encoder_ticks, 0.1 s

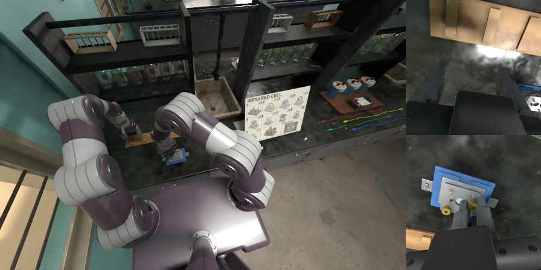R joints -43 32 29 90 0 28 -165, 359 84 78, 1 1 -100, -47 88 0, 14. L joints 11 34 28 75 0 42 -11, 506 273 114, -1 0 -100, -1 -100 0, 75. Torso joints 800. Base. Camera 10 -15 782, 52 -13 -84, -24 -97 0
1564,2414,2381,3073,2044,2362,171,14,2168,2440,2370,2905,2046,2528,1925,75,800,0,0,2048

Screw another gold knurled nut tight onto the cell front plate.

1564,2424,2382,3066,2044,2359,171,9,2168,2440,2370,2904,2046,2529,1924,75,800,0,0,2048
